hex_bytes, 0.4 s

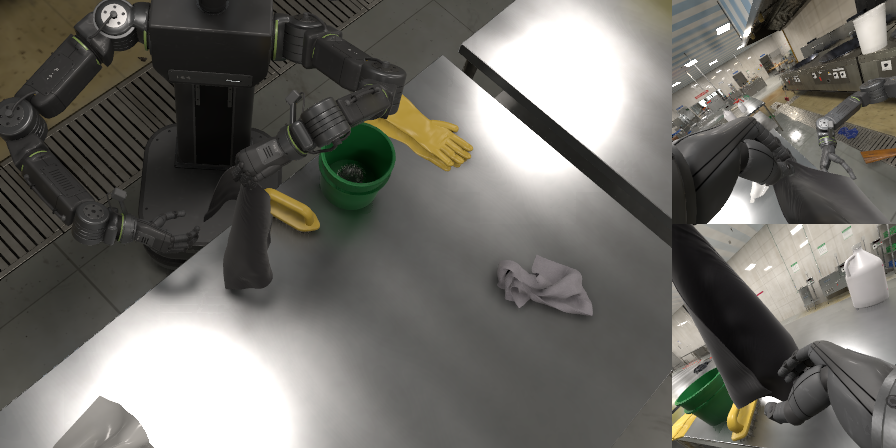R -98 1628 803, 71 34 61, 65 -1 -76, 35, tips 13 15 105, 18 64 105, 3 63 105, -10 64 102, -23 66 92. L 10 1361 784, -28 96 7, 84 21 50, 0, tips 10 -35 104, 18 -41 105, 4 -46 107, -11 -39 103, -24 -40 92. Camera 1811, 12 89 45, 99 -13 0

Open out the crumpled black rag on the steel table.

8008008008008008008E3800800800800800800800800800800800800800800800800800800800800800FFF800800800800800800800800800800800800800800800
